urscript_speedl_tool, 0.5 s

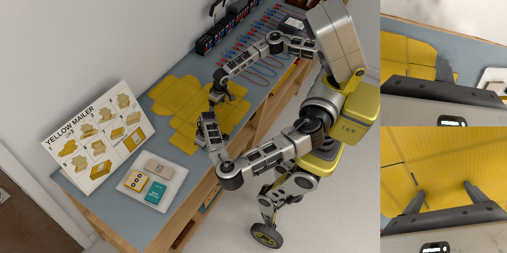R 135 1169 997, -2 100 1, -59 0 -81, 96. L 65 1156 734, -2 100 -3, -60 -4 -80, 0. Base. Camera 1184, 0 80 60, 100 0 0

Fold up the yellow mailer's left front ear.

speedl(in_tool([0.000, 0.000, 0.000, 0.00, 0.00, 0.00]), a=5) # right
rq_move(32) # right
speedl(in_tool([0.000, -0.022, 0.031, 0.00, 0.00, 0.00]), a=5) # left
rq_move(255) # left
set_base([0.000, 0.000, 0.000])
